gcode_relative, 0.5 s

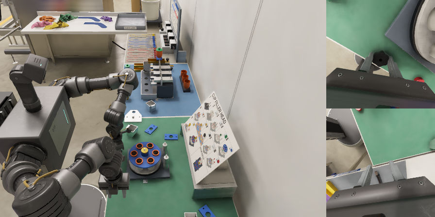R 411 -300 1018, 0 0 -100, 100 -5 0, 48. L 367 80 823, 0 0 -100, 38 -92 0, 40. Base. Camera 538 -779 1869, 8 77 -64, 100 -8 3

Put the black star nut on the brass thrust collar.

T2 G91 G1 X8.6 Y-18.2 Z59.8 A-0.1 B0.0 C26.7 S30.4
